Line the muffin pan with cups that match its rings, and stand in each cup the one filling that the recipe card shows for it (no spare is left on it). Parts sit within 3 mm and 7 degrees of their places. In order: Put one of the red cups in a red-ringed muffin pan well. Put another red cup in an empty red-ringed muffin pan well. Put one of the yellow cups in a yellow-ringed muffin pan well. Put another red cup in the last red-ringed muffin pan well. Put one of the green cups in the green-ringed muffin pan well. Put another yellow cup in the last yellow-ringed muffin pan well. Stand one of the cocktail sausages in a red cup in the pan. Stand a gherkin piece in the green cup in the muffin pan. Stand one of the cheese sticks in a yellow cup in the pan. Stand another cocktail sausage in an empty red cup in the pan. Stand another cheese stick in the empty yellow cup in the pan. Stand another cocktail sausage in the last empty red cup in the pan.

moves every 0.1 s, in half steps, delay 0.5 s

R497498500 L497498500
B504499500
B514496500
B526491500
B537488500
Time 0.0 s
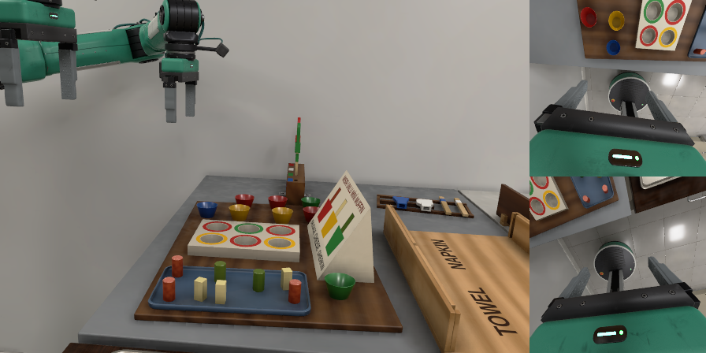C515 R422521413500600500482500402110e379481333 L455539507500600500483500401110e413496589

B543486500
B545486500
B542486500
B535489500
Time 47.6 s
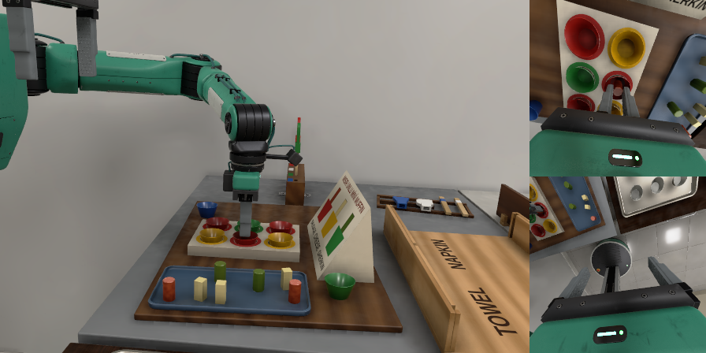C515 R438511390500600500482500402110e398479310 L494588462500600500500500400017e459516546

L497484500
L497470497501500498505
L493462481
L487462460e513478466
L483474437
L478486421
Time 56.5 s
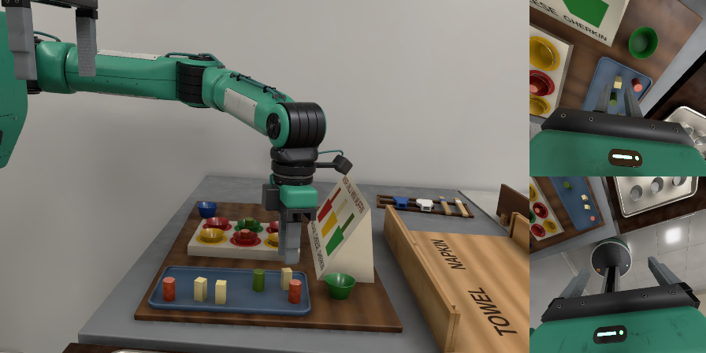C515 R438511389500600500482500402110e398478310 L514583423500600500524500403025e465516502

hold
L497498503500500500497
hold
L497498500500500500497
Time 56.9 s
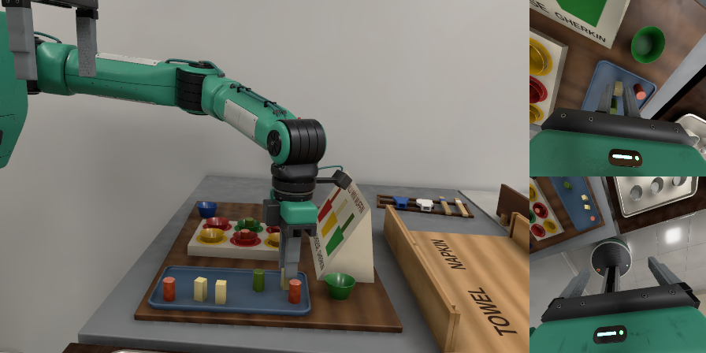C515 R438511389500600500482500402110e398478310 L514590424500600500525501403020e465520501

hold
hold
hold
L497484503
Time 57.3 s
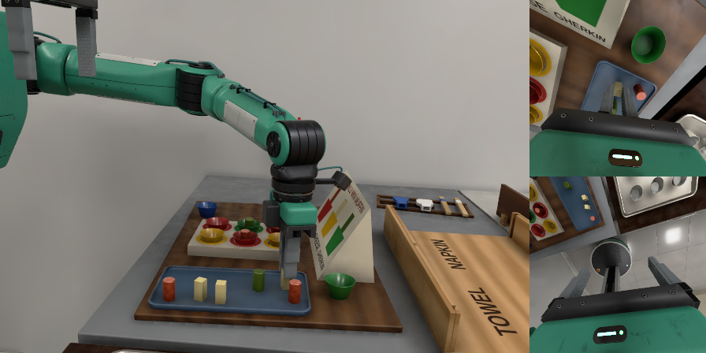C515 R438511389500600500482500402110e398478310 L514590424500600500525500403014e465520501

L498468506500502500500
L498448514500506500500
L498438530500512500500e503466527
L496450560500518500500e503470555
L494470587500520500500e500486579
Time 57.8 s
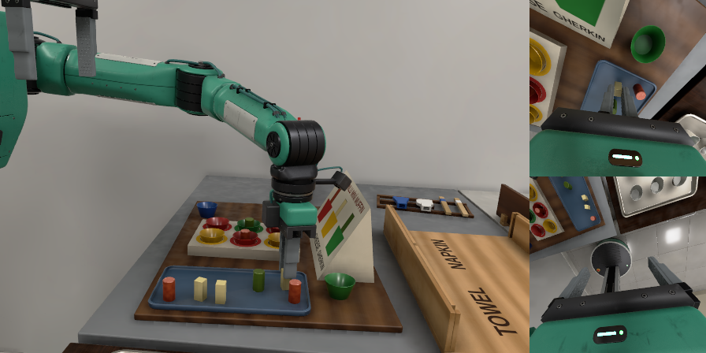C515 R438511389500600500482500402110e398478310 L514590424500600500525500403014e465520501

L496486600498520499500e497492590
L495498601500520500500e491498587
L493500597500520500500e488500582
L492500588500520500500e486502575
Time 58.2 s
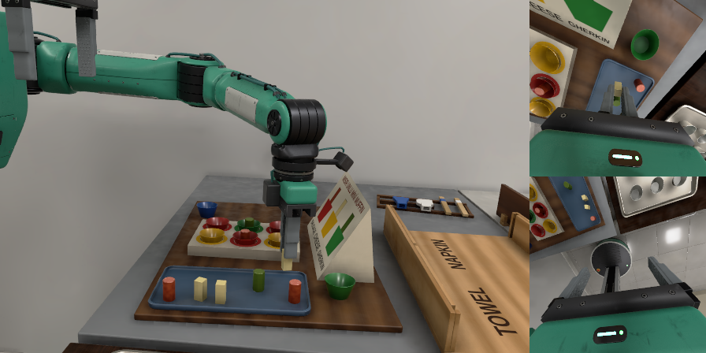C515 R438511389500600500482500402110e398478310 L514580426500600500520500402014e466515505

L495504567500514500500e488504551
L498510543
L497512519502502501500
L498508506
